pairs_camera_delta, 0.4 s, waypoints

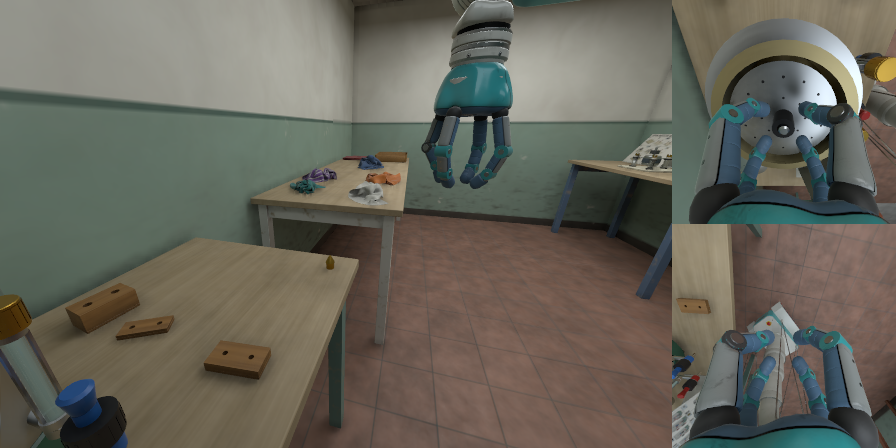R 162 -63 335, 0 94 35, 63 27 -73, 33, tips 0 -23 123, 23 0 123, 0 23 123, -23 0 123. L -428 21 174, 1 93 38, 87 -19 46, 46, tips 0 30 123, 29 0 123, 0 -30 123, -30 0 123. Base. Camera 393, 0 -93 -35

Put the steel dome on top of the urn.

R: position x=+0 y=+0 z=+0 thumb thumb_x=+0 thumb_y=-1 thumb_z=+0 index index_x=+0 index_y=+0 index_z=+0 middle middle_x=+0 middle_y=+0 middle_z=+0 ring ring_x=+0 ring_y=+0 ring_z=+0 | L: position x=-11 y=-28 z=-30 grip=+8 thumb thumb_x=+0 thumb_y=+4 thumb_z=+0 index index_x=+4 index_y=+0 index_z=+0 middle middle_x=+0 middle_y=-4 middle_z=+0 ring ring_x=-5 ring_y=+0 ring_z=+0 | base forward=+0 left=+0 turn_left=+0.0
